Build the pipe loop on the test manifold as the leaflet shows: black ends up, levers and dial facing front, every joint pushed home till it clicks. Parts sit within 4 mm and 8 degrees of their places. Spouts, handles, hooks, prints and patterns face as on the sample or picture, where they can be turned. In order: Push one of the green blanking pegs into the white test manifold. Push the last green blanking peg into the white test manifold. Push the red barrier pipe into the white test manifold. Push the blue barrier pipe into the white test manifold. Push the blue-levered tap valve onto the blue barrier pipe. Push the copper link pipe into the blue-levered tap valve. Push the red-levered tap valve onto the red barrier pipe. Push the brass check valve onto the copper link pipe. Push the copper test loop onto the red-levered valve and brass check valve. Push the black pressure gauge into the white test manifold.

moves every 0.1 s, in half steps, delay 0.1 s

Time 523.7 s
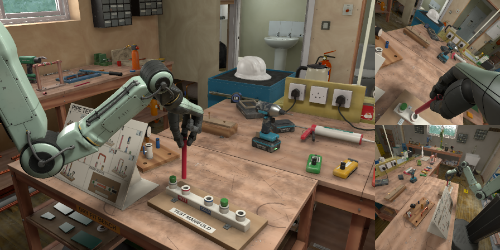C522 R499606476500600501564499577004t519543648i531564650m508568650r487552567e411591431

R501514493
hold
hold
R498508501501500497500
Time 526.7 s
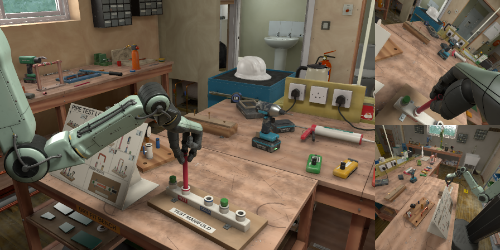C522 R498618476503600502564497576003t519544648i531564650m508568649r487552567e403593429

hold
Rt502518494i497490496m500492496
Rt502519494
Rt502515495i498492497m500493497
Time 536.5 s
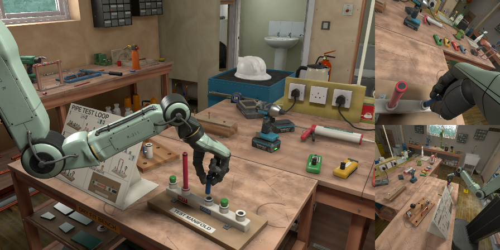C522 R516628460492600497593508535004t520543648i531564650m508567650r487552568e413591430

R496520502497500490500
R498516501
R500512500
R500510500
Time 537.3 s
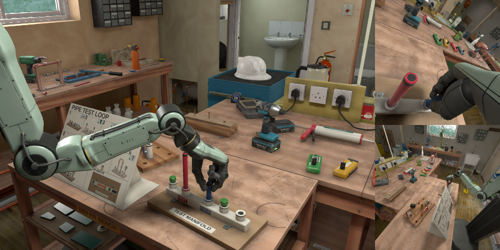C522 R517634461499600495594503535004t520543648i531564650m508567650r487552568e408592430

hold
R500508500t503519494i497490496m500490495
R500518500m499489494
R500520500t503520493i497489495
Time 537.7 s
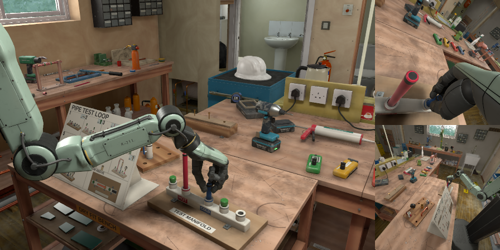C522 R517636461499600495594503535004t520543648i531564650m508567650r487552568e408592430

R500516500
R500514500m500489495
R500516500
R500520500
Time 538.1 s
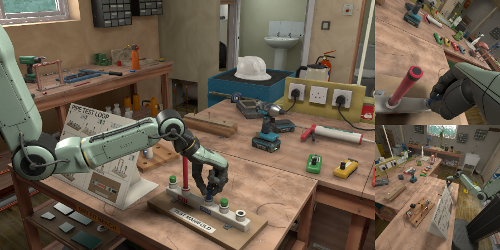C522 R517638461499600495594502535003t520543648i531563649m507566649r487552568e408592430

R500522500
Rt502521493i497491497m500491497
hold
hold
R497508499
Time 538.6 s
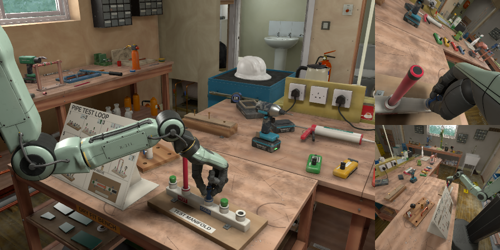C522 R517638461500600495594502535003t520542648i531563649m508566649r487552568e408592430

R497496499
R500496500
Ri497490496m499490495
hold
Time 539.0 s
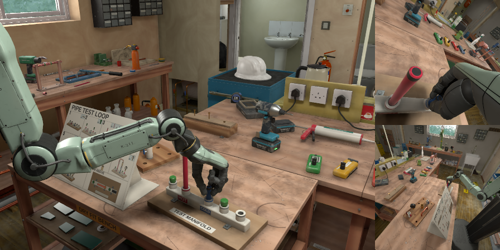C522 R517638461499600495594503535003t520542649i531564650m508566650r487552568e407592430

hold
R500504500t501516495i498492497m500492496
R500508500t501505499i500497499m500497499
R499506498t501500500i500501500m500501500
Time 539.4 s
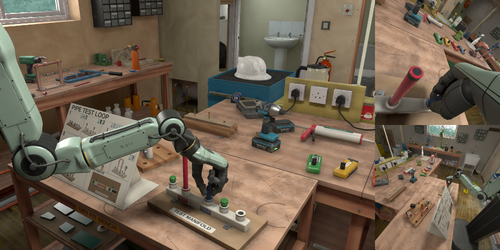C522 R517638461499600495594503535003t519542649i531563650m507566649r487552568e408592430

R499502498
R500500500t500500499i500501500m500501500
R500500500t500499499i500501500m500501500
Rt500497500i500503500m500504501
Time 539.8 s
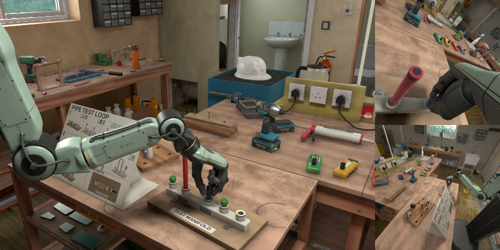C522 R517638461499600495594503535007t520540648i531565650m507568650r487552568e408592430

Rt500494500i500510500m500509500r500498503
Rt500491500i500516499m501513499r500497507
R500498500t500491500i499516499m501511499r500497508
Rt500495500i499508500m501506500r500498507
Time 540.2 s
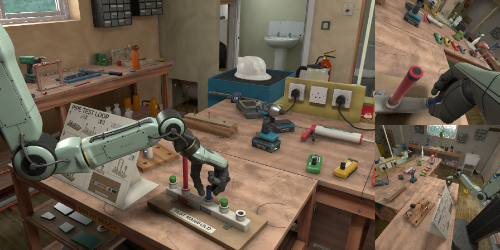C522 R516638461499600495594503535029t520532648i531580649m508580649r487549574e408592430

R500498500t500499500i500501501m500500501r500499505
R500488500t500498500i500501500m500502500
R500472500t500494500i500505500m500506500r500500502
R501452502t500492500i500508500m500509500
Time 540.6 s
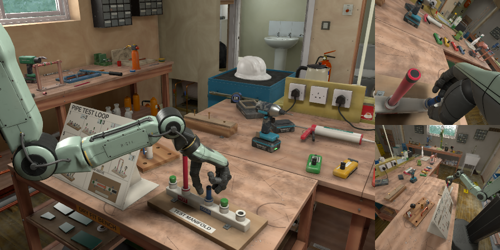C522 R517635461499600495594503535036t520528648i530584650m508584649r487548579e408592430

R503438510500504500500
R508434537500512500500m500503500
R512438566500518500500
R512454587500524500500
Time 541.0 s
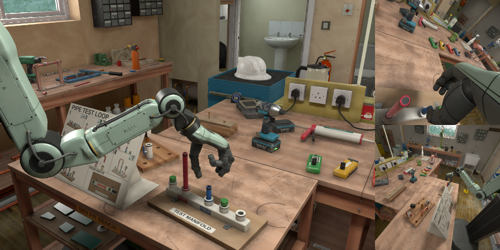C522 R518622466499600495596502529048t520523648i531590650m508590650r487548579e411591432

R508474597500526500500
R500488604500528500500
R493496603502530499500
R483500601501530497500
